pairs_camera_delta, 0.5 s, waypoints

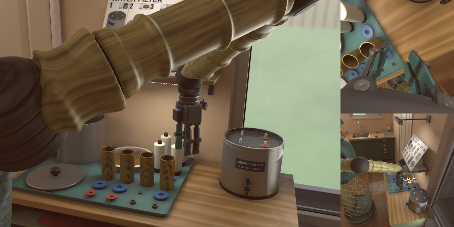R 55 106 1149, -2 95 30, 46 28 -85, 46. Base. Camera 631, 3 -95 -30

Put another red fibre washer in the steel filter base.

position x=-190 y=+73 z=+1 rotation rx=+0.6 ry=-26.0 rz=-7.3 grip=+4 | base forward=+0 left=+0 turn_left=+0.0
